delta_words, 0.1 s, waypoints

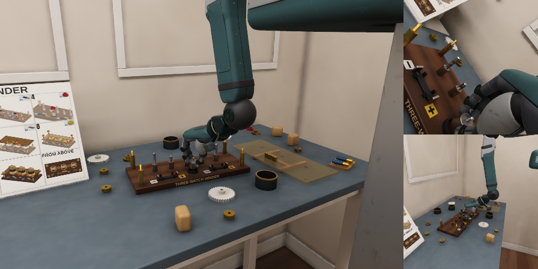R -22 327 774, -9 95 28, -71 -26 65, 15, tips 15 31 124, 24 61 126, 6 62 125. Base. Camera 385, 0 31 95, 100 -1 0

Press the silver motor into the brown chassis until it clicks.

R right 0 close 14t503515496i498490497m500494498
